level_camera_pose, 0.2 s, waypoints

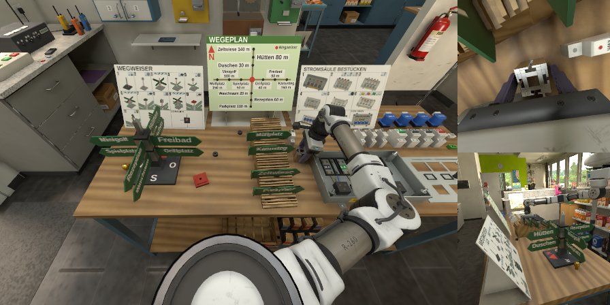R 318 611 509, -17 99 2, 12 0 99, 64. Base. Camera 1463, 0 76 65, 100 0 0
R580653377483599502512500599064 B500500500

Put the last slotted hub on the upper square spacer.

R580654377483599503513500599024
